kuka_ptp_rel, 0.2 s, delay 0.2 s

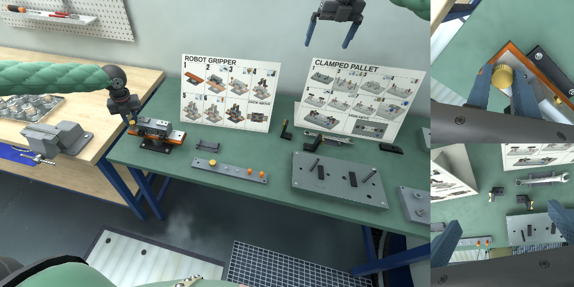R joints 92 42 -80 88 -89 101 -134, 874 -250 1247, 0 0 -100, 0 -100 0, 110. L joints 98 67 -119 108 86 -68 66, 696 449 953, 0 0 -100, 41 -91 0, 26. Torso joints 790. Base. Head 8 49. Camera 142 13 1544, 64 10 -77, 15 -99 0

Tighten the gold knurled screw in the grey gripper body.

R: PTP_REL {A1 -0.48, A2 0.10, A3 -0.16, A4 0.18, A5 -0.31, A6 -0.48, A7 0.01}
L: PTP_REL {A1 -0.14, A2 -0.41, A3 -0.78, A4 -0.47, A5 0.08, A6 0.74, A7 -22.89}
L: GRIP(0.0)
SET_torso({t1 8.0})
